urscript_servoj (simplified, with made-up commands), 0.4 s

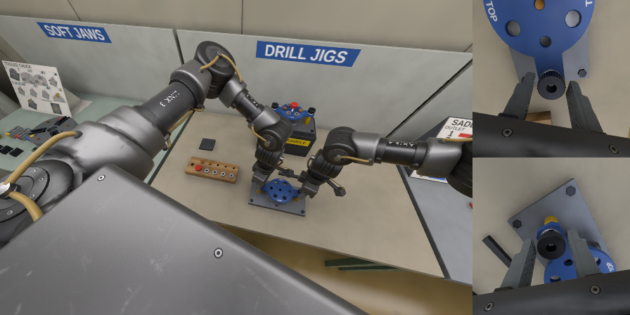R joints 89 9 -115 96 -65 -3 90, 479 -83 105, -1 0 -100, -100 5 1, 40. L joints 93 8 -122 107 -58 -6 -90, 435 84 107, 0 -1 -100, -99 12 0, 40. Torso joints 826. Base. Head 28 54. Camera 115 34 712, 52 28 -81, 47 -88 0
right: servoj([1.5528, 0.1566, -2.0101, 1.6790, -1.1329, -0.0581, 1.5667])
right: rq_move(162)
left: servoj([1.6258, 0.1314, -2.1300, 1.8669, -1.0175, -0.0989, -1.5662])
left: rq_move(162)
set_torso([0.826])
set_base([0.000, 0.000, 0.0000])
set_head([0.4885, 0.9420])

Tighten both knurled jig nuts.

right: servoj([1.6296, 0.1132, -2.1418, 1.6968, -1.0080, -0.0053, 0.7354])
left: servoj([1.5654, 0.1652, -2.0334, 1.8608, -1.1179, -0.1367, -0.6540])
